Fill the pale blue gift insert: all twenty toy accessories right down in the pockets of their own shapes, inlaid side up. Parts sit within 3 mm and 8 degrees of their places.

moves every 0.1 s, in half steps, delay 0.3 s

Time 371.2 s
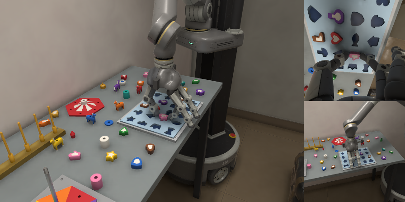C529 R508610425500600500589500455034t500470676i530610668m500527679r470610668e520493511

R481470563i500509493r500510493
R476484585i500506495r500506495
R470496604
R466498617i500504496r500503497
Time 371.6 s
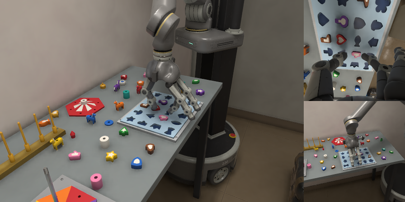C529 R507604429500600500589500455042t500466676i530618662m500532679r470618663e520488516

R465498623
R465500623
R465500621i500503497
R465500621r500504496
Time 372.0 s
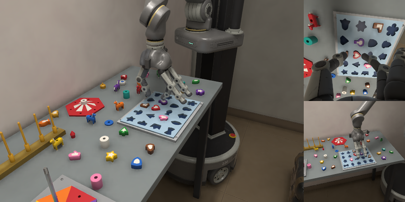C529 R501602451500600499589500455043t500466676i530621660m500532679r470621660e518476531

R465500623e516466563
R466502619i500503497
R470512604r500503497
R474524584i500503497
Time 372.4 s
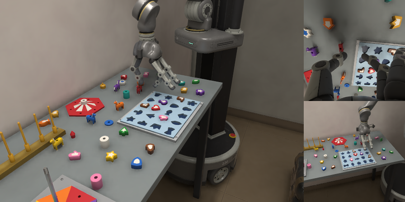C529 R494602475500600499590500455043t500466676i530621661m500532679r470622660e518466548

R482524559i500503497r500503497
R489516536i500503497
R495508517i500503497
Ri500503497r500503497
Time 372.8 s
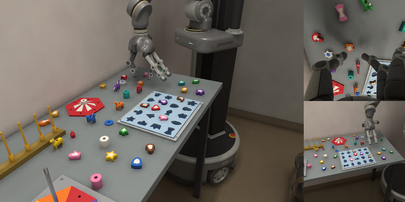C529 R486605501500600499589500455043t500466676i530619662m500532679r470621660e520462558

R500500500
Ri500505496
Rr500503497
hold
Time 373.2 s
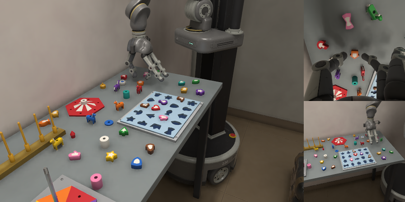C529 R485607506500600500589500455043t500466676i530616664m500532679r470621661e519462560

Ri500505496r500503497
Ri500505496r500503497
Rr500506494
hold
